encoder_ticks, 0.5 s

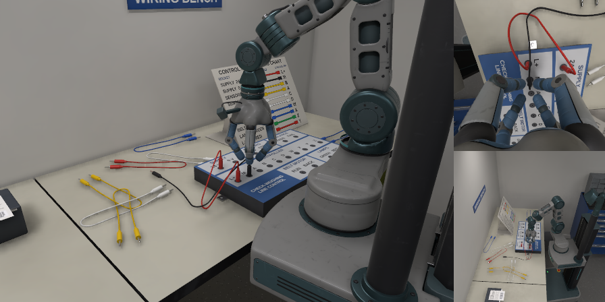R joints 87 -94 1 131 0 48 70, 346 -127 929, 0 1 -100, 47 -88 0, 28, tips 0 -23 158, 23 0 158, 0 24 157, -23 0 157. Torso joints 580. Base. Camera -93 601 1317, 53 -75 -41, -82 -58 0
3033,975,2056,3536,2043,2598,2841,28,0,-23,158,23,0,158,0,24,157,-23,0,157,580,0,0,2048

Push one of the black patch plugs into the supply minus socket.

2992,981,2005,3475,2071,2672,2728,17,0,-17,155,14,0,154,0,15,154,-15,0,154,580,0,0,2048
